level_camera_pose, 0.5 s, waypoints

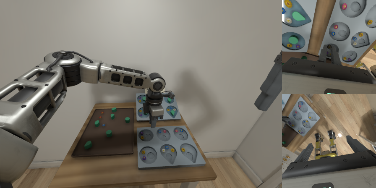R 258 97 120, 0 100 0, 90 0 -44, 110. L 54 363 365, 0 100 0, 19 0 -98, 14. Base. Camera 431, 0 49 87, 100 0 0
R565524280500600500590500456110 L513591341500600500519500402014 B500500500

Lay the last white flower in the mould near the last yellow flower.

L545592323500600501528501404013
